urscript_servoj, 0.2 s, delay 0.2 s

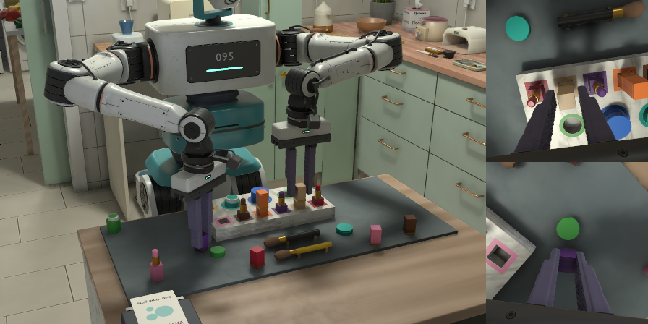R joints 98 37 -107 92 -84 77 -160, 498 -192 36, 0 -1 -100, 54 -84 0, 21. L joints 98 25 -97 99 96 -85 73, 443 72 82, 0 0 -100, -1 -100 0, 32. Torso joints 305. Base. Camera 1631 -549 698, -86 35 -38, 38 93 -1
servoj([1.7096, 0.6508, -1.8754, 1.6090, -1.4702, 1.3517, -2.7865]) # right
rq_move(213) # right
servoj([1.7029, 0.4331, -1.6969, 1.7241, 1.6777, -1.4794, 1.2665]) # left
rq_move(191) # left
set_torso([0.305])
set_base([0.000, 0.000, 0.0000])

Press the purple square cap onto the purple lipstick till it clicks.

servoj([1.7661, 0.6522, -1.8397, 1.6238, -1.4245, 1.4148, -2.7603]) # right
rq_move(238) # right
servoj([1.7507, 0.4468, -1.6630, 1.7108, 1.7284, -1.5300, 1.2373]) # left
set_base([0.000, 0.000, 0.0001])
